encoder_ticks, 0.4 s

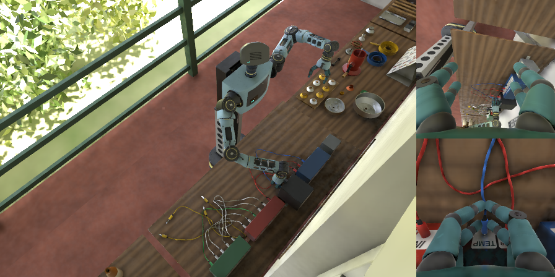R joints 51 40 -64 80 62 -83 -55, 513 -241 845, 0 1 -100, 0 100 1, 0, tips 19 -7 132, 19 6 132, -19 9 130, -19 -13 131. L joints 86 111 -67 122 116 -99 -155, 295 410 1137, 4 -27 -96, 98 17 0, 88, tips 19 52 131, 19 -52 131, -19 -52 131, -19 52 131. Torso joints 758. Base. Camera 775 -1025 2594, -40 35 -85, 72 70 -5
2623,2502,1321,2954,2752,1099,1418,0,19,-7,132,19,6,132,-19,9,130,-19,-13,131,3021,3315,1287,3430,3371,920,287,88,19,52,131,19,-52,131,-19,-52,131,-19,52,131,758,0,0,2048

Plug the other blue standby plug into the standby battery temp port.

2637,2479,1321,2911,2749,1104,1398,0,19,18,116,19,-29,106,-19,-23,110,-19,20,111,3019,3308,1286,3425,3368,920,289,88,19,53,132,19,-52,132,-19,-52,131,-19,53,131,758,0,0,2048
